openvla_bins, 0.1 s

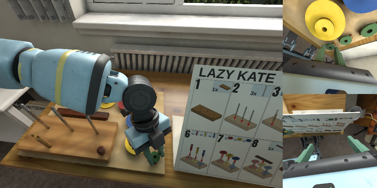R 409 -25 118, 0 69 72, 100 -4 3, 110. L 41 182 352, 23 88 41, 84 -40 38, 29. Base. Head -3 46. Camera 411, 0 -69 -72

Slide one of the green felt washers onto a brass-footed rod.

128 128 128 128 128 128 255 128 126 126 128 128 128 57 128 128 128 128 128
